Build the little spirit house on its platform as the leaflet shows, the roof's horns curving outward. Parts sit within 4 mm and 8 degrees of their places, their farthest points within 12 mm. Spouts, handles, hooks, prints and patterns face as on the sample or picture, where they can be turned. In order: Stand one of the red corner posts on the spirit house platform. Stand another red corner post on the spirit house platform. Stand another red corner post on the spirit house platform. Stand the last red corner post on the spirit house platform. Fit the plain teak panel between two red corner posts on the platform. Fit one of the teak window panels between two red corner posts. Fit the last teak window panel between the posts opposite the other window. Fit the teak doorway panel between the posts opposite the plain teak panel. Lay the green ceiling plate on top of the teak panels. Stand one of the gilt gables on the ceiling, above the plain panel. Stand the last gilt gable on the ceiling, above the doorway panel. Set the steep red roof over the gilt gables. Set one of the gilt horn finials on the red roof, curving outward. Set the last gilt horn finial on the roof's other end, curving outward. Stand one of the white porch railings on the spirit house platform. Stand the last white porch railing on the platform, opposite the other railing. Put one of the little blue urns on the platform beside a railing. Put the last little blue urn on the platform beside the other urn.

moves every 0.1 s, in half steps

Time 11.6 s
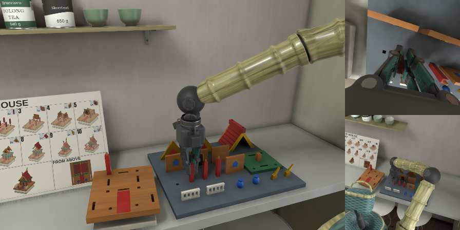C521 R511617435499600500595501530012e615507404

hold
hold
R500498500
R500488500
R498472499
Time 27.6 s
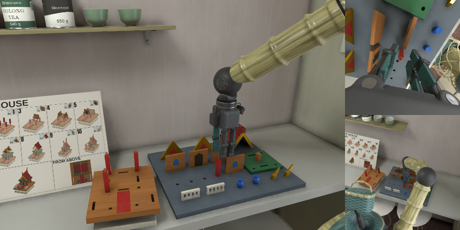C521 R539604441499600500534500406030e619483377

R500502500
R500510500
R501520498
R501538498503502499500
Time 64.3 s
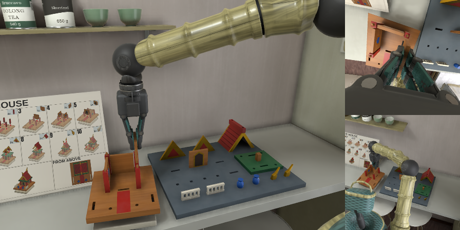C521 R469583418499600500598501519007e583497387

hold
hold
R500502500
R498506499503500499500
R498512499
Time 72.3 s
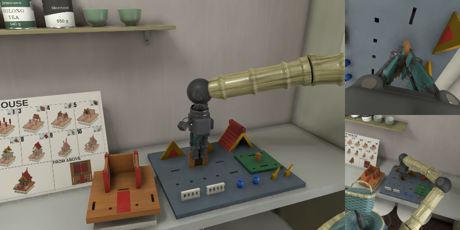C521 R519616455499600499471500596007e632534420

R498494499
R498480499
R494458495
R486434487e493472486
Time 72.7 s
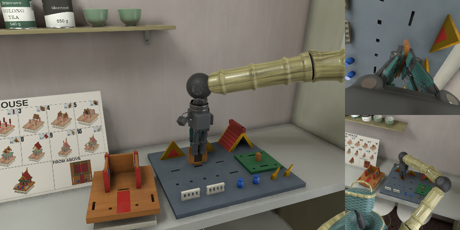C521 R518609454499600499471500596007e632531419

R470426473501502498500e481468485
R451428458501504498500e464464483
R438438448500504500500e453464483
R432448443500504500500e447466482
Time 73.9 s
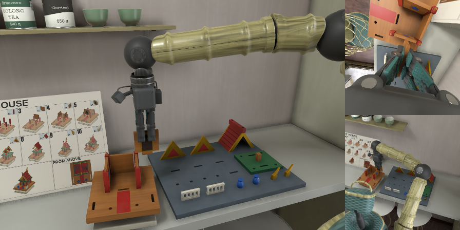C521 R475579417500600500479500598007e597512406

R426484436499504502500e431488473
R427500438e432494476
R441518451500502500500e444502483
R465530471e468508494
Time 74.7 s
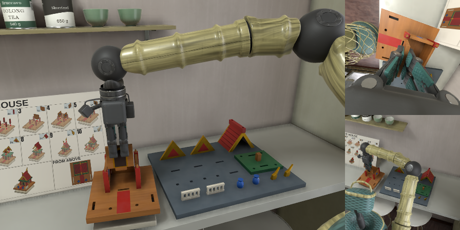C521 R460583404500600500481500598007e580512401

hold
hold
hold
R499502502
R499506502499500502500
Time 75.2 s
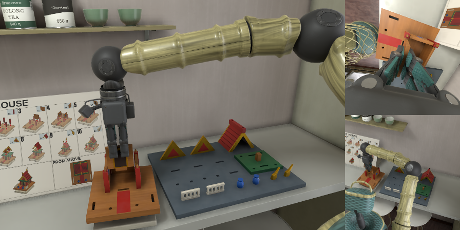C521 R460584404500600500481500598007e580512401

R500510500
R502512501
hold
hold
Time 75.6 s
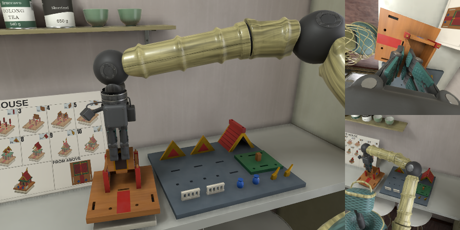C521 R460586404499600499481501598007e580513402

hold
R500512500
R498526499
R498540499
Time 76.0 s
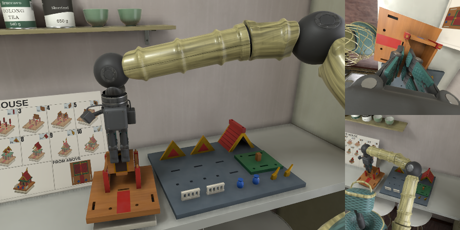C521 R460589404499600499481501598007e580513402

R501548498e494520513
R501548498e495522515
R500540500498502499500
R500528500
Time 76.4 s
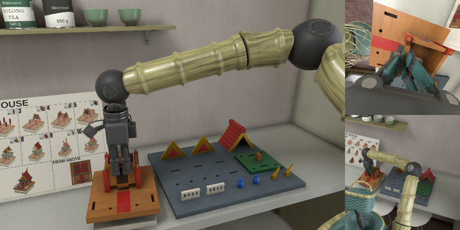C521 R460599404499600499482501598007e579517404

R501518498500500500500
R501514498
R500514500
R500514500
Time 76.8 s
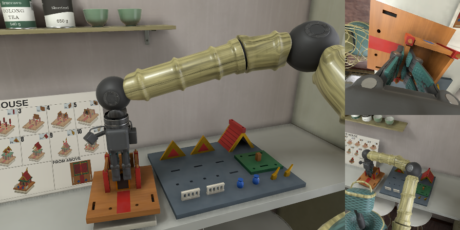C521 R460602404499600499482501598007e578518405

R500512500
R500514500
hold
hold
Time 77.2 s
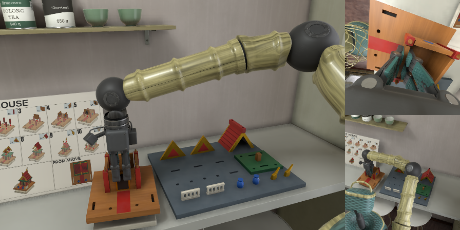C521 R460602404499600499482501598007e578518405

R500508500
R500502500500500500517
R500500500
hold
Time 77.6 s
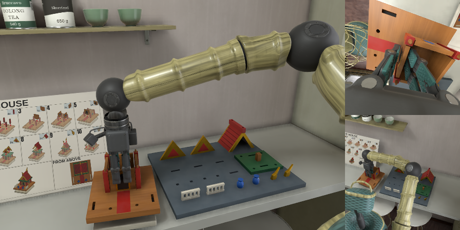C521 R460603404499600499482501598024e578518405

hold
R500496500
R500484500e502500501
R502466501e507494499
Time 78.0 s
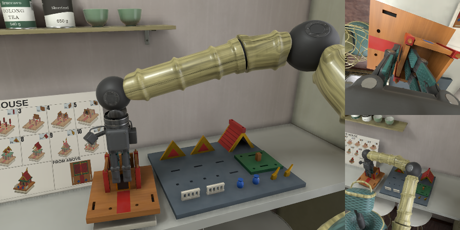C521 R461602404499600499482501598024e578518405

R516440507500506500500e521478492
R535424516500514500500e539466487
R562434528500524500500e562462489
R583456540500534500503e581466495
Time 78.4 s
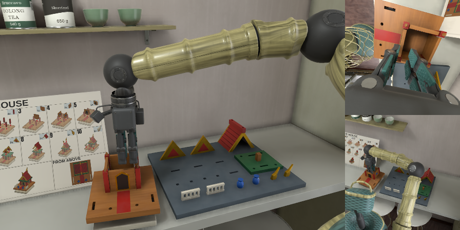C521 R466589407499600499489501599024e587511403

R595478548500538500503e590474499
R599498547499536497500e590482501
R600508546499536497500e586486500
R599514547501538498500e587488498
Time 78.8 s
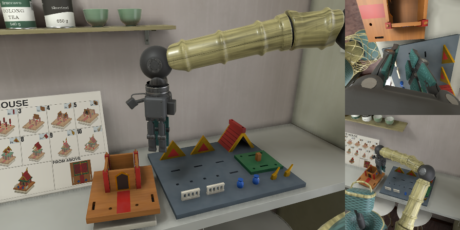C521 R489586418499600499520501598027e607507403

R599520547501538498500e583492496
R597522547498536499503e581496495
R596522546498536499500e578498494
R597524547501538498500e577498491
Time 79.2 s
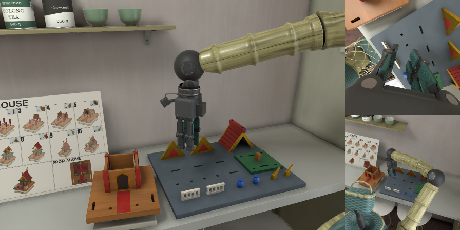C521 R511590429499600499547502588030e626506402

R598524545501538498500e575500490
R598522545501536498500e573502489
R597524547501536498500e569504488
R597524547501538498504e568506487
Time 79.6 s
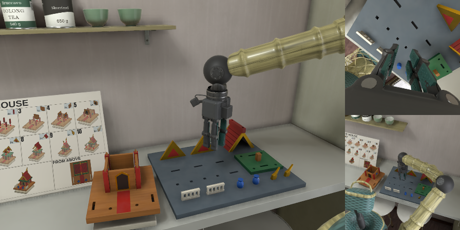C521 R533596439499600499570501571030e643506399

R597524547501538498500e566508486
R597522547501538498504e565510483
R596524546501536498500e560510483
R596526546501536498500e558512484
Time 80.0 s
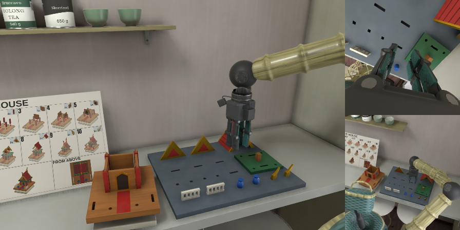C521 R555601449499600500588501548034e657509396

R594530545500534500500e554514487
R587536540500530500500e548518491
R564540529501520498500e531518499
R537538519501510498500
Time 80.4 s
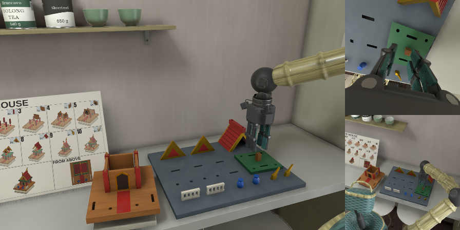C521 R572608457499600500596501529034e668513394

R516528509
R504514502
R501504498
hold
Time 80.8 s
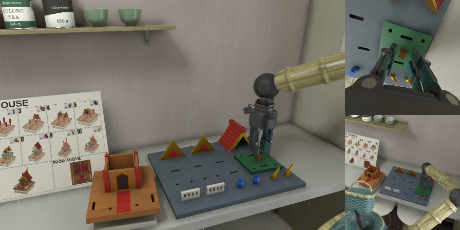C521 R576613459499600500596501526034e669514395

hold
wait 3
R496500500
hold
hold
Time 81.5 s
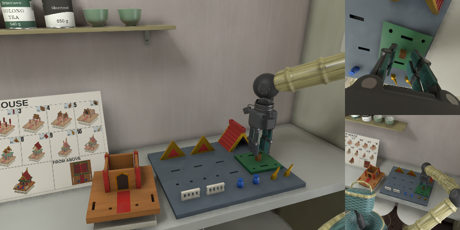C521 R575613459499600500596501526034e668514395

hold
R501510498
R501524498
R500534500
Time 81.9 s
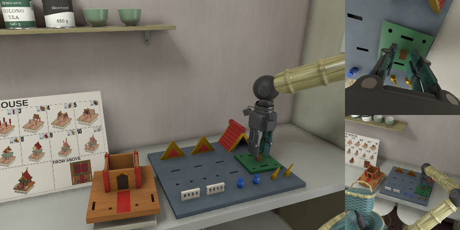C521 R575616459499600500596501527034e668515396

R502534501e499514513
R500524500e502514510
R500512500
hold
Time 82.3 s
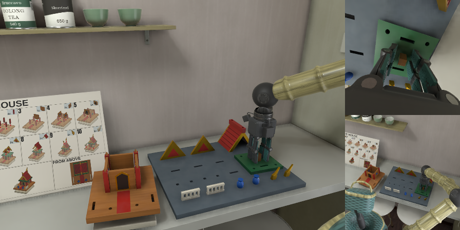C521 R575621459499600500596501526034e668517398

hold
R499500497500500500466
hold
R500500500
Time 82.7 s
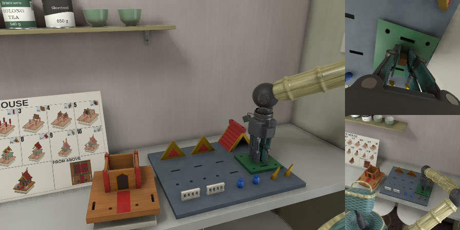C521 R575621459499600500596501526015e668517398

hold
hold
hold
R498496499
R496484498
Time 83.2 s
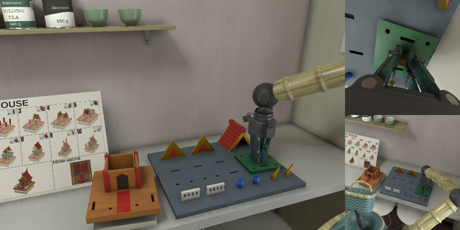C521 R575621459499600500596501526015e668517398

R491470496
R468454488
R442444478e464472497
R419448470e447468500
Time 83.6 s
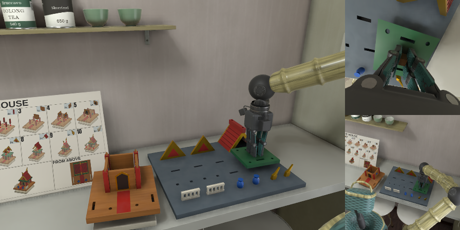C521 R569612457499600500596501526015e664512396

R407456467500502500500e435468503
R402464464e428470503
R403468462500502500500e428474503
R405468463500502500500e428476503
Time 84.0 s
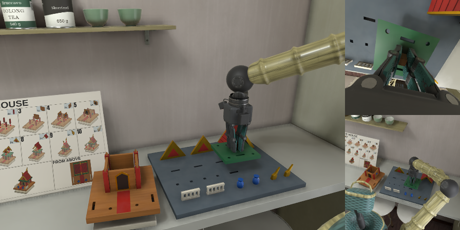C521 R548604449500600500597500525015e649506397

R402466464499502502500e428476500
R402468464499502502500e427480497
R403468462500502500500e425482497
R405468463500502500500e426482495
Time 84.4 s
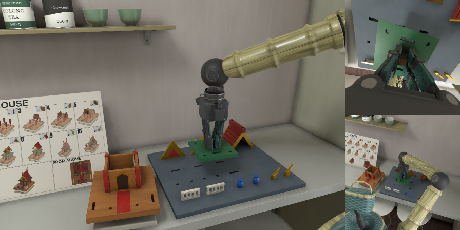C521 R527597441500600500597500524015e632501396

R404468465499502502500e424484494
R404468465499502502500e425486492
R402468464502502501500e422488489
R405468463502504501500e423490487
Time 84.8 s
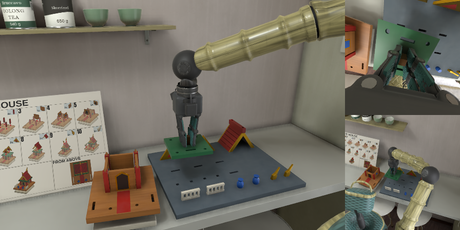C521 R505590433500600500598500522015e614497394

R403468462e423494487
R404468465e419496485
R405470463500502500500e420498483
R403472462e418502482
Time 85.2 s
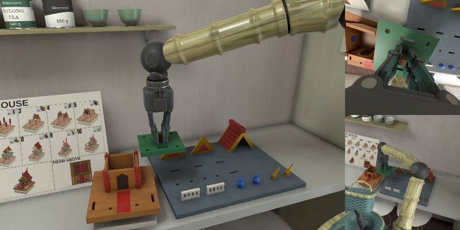C521 R487584426500600500598500521015e596496391

R401478462499502502500e416506482
R402494464499502502500e416512482
R409508468e419518485
R436526475502502501500e442518493
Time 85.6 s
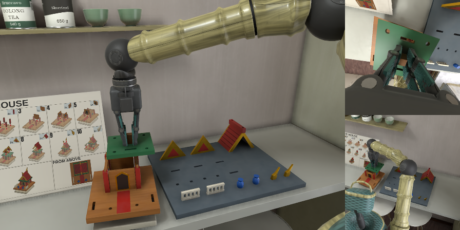C521 R463581417500600499598500519015e577499387

R466534487
R491526496
R498514499499500502500
R500506500
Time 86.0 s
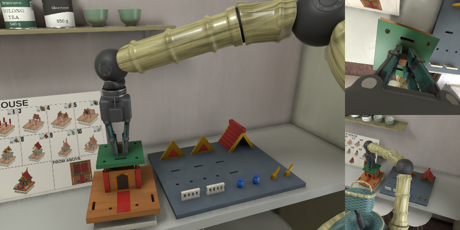C521 R458586415500600500598500518015e572501387

hold
hold
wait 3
R502498501
hold
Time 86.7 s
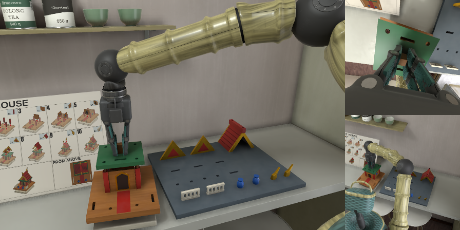C521 R458587415499600500598501518015e573501387

hold
hold
R499504497
R499506497
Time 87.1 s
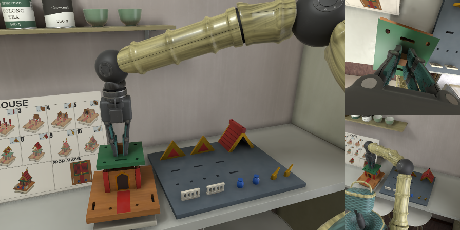C521 R459587415499600500598501518015e572501387

R499510497
R501514498
R500516500
R500516500
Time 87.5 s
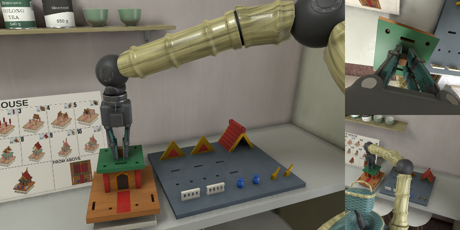C521 R458590415499600500598501518015e572502388

R500514500
R501514498
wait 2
R500508500
R500502500
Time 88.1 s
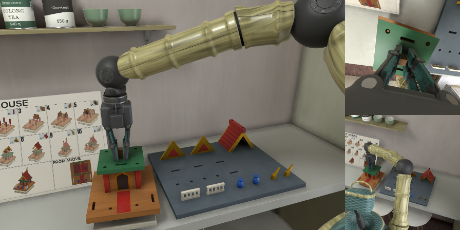C521 R459591415499600500598501518015e572502388

R500500500
R500500500500500500517
hold
hold
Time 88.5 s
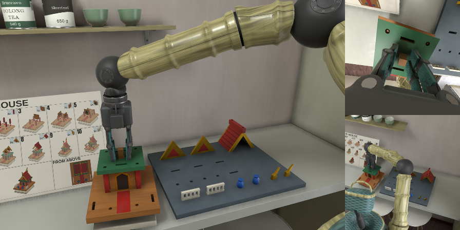C521 R459591415499600500598501518032e572502388

hold
R500496500
R500484500
R500468500e505496498
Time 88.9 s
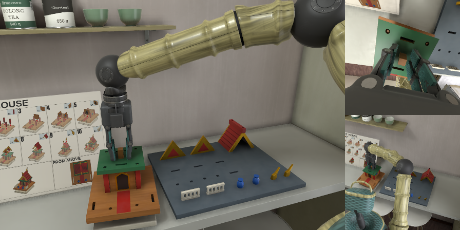C521 R459590415499600500598501518032e572501387

R506446507500496500500e513494500
R513434519500490500500e520492500
R523456532500480500500e524502515
R527488541500468500500
